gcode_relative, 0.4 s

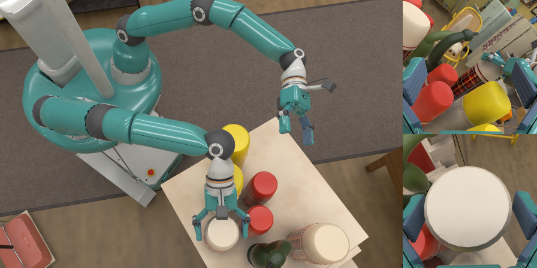R 713 -203 310, 49 -62 -61, -78 -62 0, 96. L 735 92 369, 53 -85 0, -61 -38 69, 96. Camera 704 -261 1094, -22 29 -93, 81 58 -1

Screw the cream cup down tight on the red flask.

T1 G91 G1 X2.2 Y2.0 Z0.8 A0.2 B0.3 C15.6 S95.8
